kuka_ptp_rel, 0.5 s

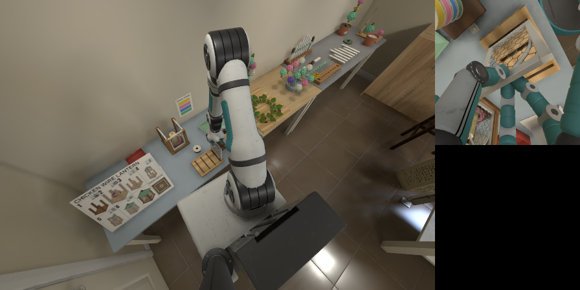R joints 16 43 124 0 13 -113, 446 -113 200, 0 0 -100, -11 99 0, 4, tips 0 -10 146, 100 -32 139, 6 8 147, -5 8 147, -99 -32 140. Torso joints 897. Base. Camera -1 151 1067, 43 -27 -86, -53 -85 0

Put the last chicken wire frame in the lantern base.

PTP_REL {A1 -0.31, A2 -6.47, A3 1.97, A4 -0.18, A5 4.48, A6 1.50}
GRIP(4.7)
SET_index({index_x -5.9, index_y 1.3, index_z 3.4})
SET_little({little_x 6.7, little_y 2.4, little_z 2.6})
